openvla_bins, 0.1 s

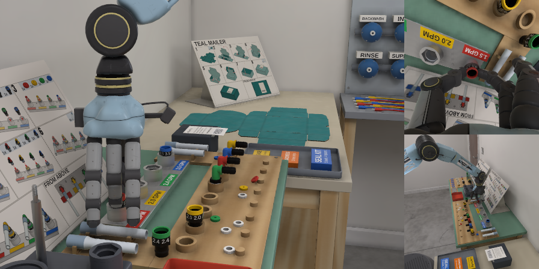R -148 103 821, -1 98 22, 11 22 -97, 19, tips 0 -21 174, 30 96 176, 0 21 175, -30 96 176. Camera 375, 0 -96 -28

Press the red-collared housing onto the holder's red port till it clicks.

128 124 127 128 128 128 7 128 128 128 128 128 128 128 128 128 128 128 128
